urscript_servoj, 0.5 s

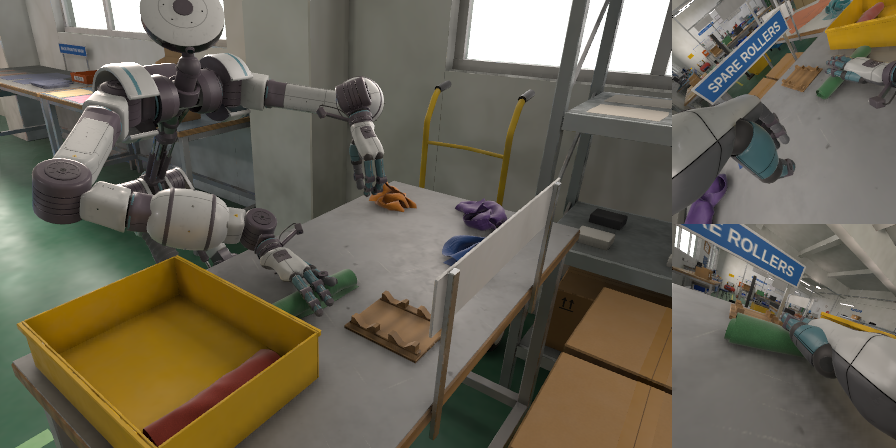R joints 105 49 -96 100 5 -68 111, 897 -268 812, 51 -3 -86, 76 -45 47, 34, tips 72 129 91, 37 177 120, 6 189 127. L joints 110 38 -68 102 62 -76 36, 806 58 1003, 0 0 -100, -91 42 0, 30, tips 21 -33 153, 29 -83 155, 6 -83 155. Torso joints 370. Base. Camera 1516 -961 1465, -56 71 -42, 78 62 1
servoj([1.8375, 0.8564, -1.6733, 1.7507, 0.0908, -1.1847, 1.9459]) # right
rq_move(182) # right
set_thumb([0.072, 0.129, 0.091]) # right
set_index([0.037, 0.177, 0.120]) # right
set_middle([0.006, 0.189, 0.127]) # right
servoj([1.9266, 0.6666, -1.1907, 1.7808, 1.0908, -1.3267, 0.6239]) # left
rq_move(191) # left
set_thumb([0.021, -0.033, 0.153]) # left
set_index([0.029, -0.083, 0.155]) # left
set_middle([0.006, -0.083, 0.155]) # left
set_torso([0.370])
set_base([0.000, 0.000, 0.0000])

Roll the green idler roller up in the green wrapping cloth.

servoj([1.8484, 0.8041, -1.6700, 1.6346, 0.0972, -1.1335, 1.9325]) # right
rq_move(179) # right
set_thumb([0.072, 0.128, 0.093]) # right
set_index([0.037, 0.177, 0.119]) # right
set_middle([0.007, 0.189, 0.126]) # right
servoj([1.9275, 0.6654, -1.1903, 1.7783, 1.0921, -1.3268, 0.6225]) # left
rq_move(190) # left
set_torso([0.369])
set_base([0.000, 0.000, -0.0002])
